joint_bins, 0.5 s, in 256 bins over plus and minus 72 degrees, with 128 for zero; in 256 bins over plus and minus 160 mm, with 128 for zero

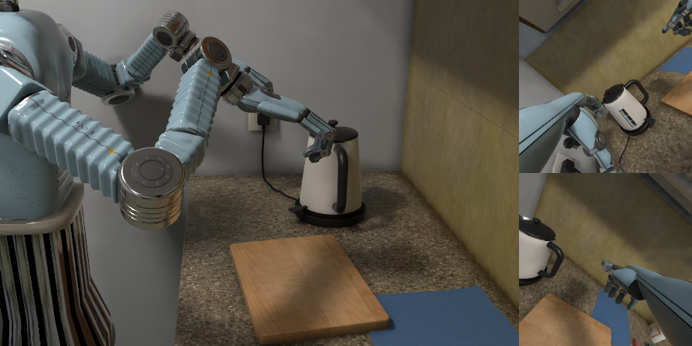R joints 55 39 -36 121 29 -102 60, 541 -77 265, 0 0 -100, 100 0 0, 0, tips 66 133 67, 24 124 113, 5 130 121, -14 121 114, -33 106 97. L joints 17 60 8 136 49 -90 39, 456 275 272, 0 0 -100, -100 0 0, 108, tips 16 -23 126, 26 -155 127, 6 -155 127, -9 -63 71, -21 -61 63. Torso joints 477. Camera 394 -1128 635, 7 93 -36, 100 -8 0

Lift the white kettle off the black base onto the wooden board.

128 128 128 128 128 128 128 0 128 128 128 128 128 128 128 128 128 128 128 128 128 128 128 129 128 127 128 128 128 128 181 128 113 129 128 146 128 128 146 128 128 128 128 128 128 128 128
